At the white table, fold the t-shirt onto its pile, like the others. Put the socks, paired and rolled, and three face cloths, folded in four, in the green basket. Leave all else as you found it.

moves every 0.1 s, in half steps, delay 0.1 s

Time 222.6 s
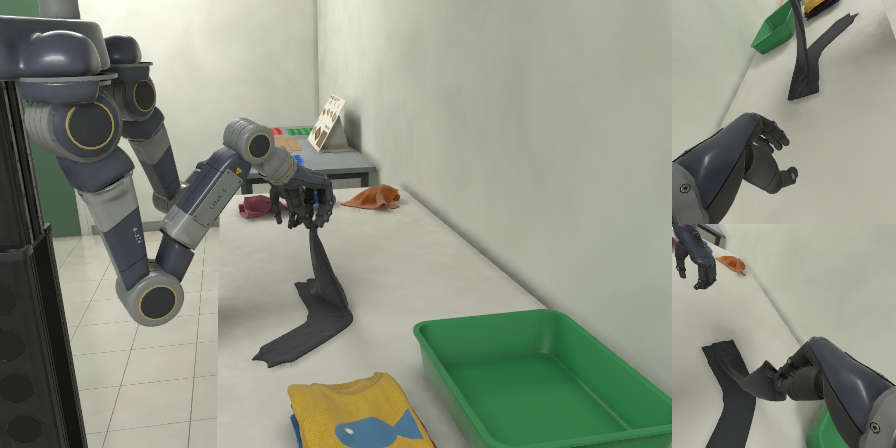C518 R485588522514598515567480572000t514541625i521548625m503551627r488547622l472549609e419602468 L463621623500600500428500569035t515478624i521428625m504428625r487427621l473425609e400595590

R481530471495498504500
R482536469498496503500
R483538468498496503500
R482540469496496502500
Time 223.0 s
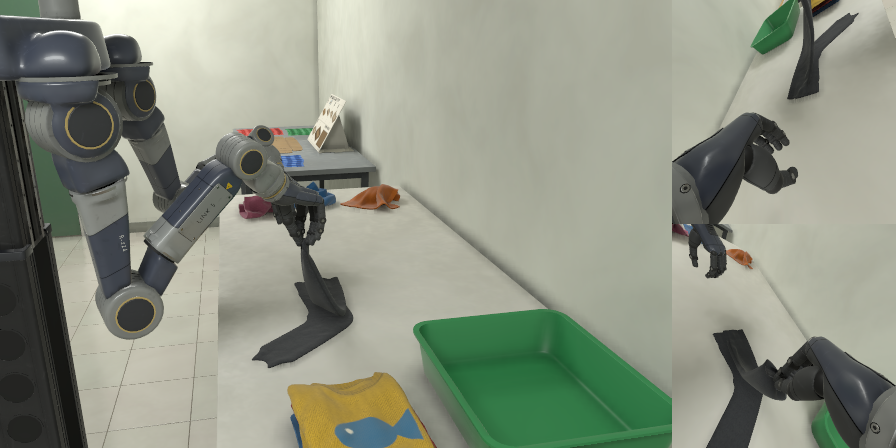C518 R480596515511599512566484573000t514541625i521548625m503551627r488547622l472549609e413604462 L463621623500600500428500569035t515478624i521428625m504428625r487427621l473425609e400595590

R481540471496496502500
R483540470496496502500
R485538471498496503500
R487536473498496503500
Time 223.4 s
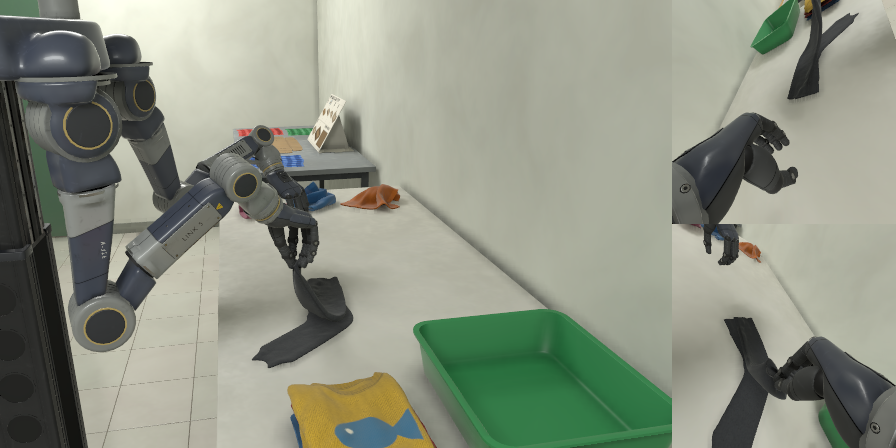C518 R476605509508599509564488576000t514541625i521548625m503551627r488547622l472549609e405605454 L463621623500600500428500569035t515478624i521428625m504428625r487427621l473425609e400595590

R487536475496496502500
R487538475496498502500
R488536474496498502500
R487532475498496503500
